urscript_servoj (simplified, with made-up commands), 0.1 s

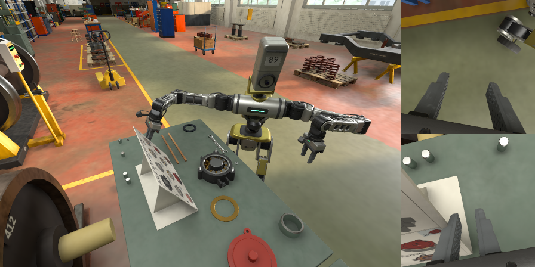R joints 100 93 -85 99 -108 90 51, 390 -579 149, 28 -31 -91, -74 -67 0, 20. L joints 87 75 -69 134 -79 103 -10, 300 271 121, 0 1 -100, -94 -33 0, 50. Torso joints 356. Base. Camera 1127 -95 774, -79 -19 -58, -24 97 0
right: servoj([1.7461, 1.6264, -1.4810, 1.7210, -1.8881, 1.5657, 0.8829])
right: rq_move(209)
left: servoj([1.5122, 1.3061, -1.2123, 2.3472, -1.3707, 1.8018, -0.1722])
left: rq_move(139)
set_torso([0.356])
set_base([0.000, 0.000, 0.0000])

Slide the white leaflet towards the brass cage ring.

right: servoj([1.7452, 1.6217, -1.4808, 1.7220, -1.8881, 1.5662, 0.8879])
set_base([0.000, 0.000, -0.0002])
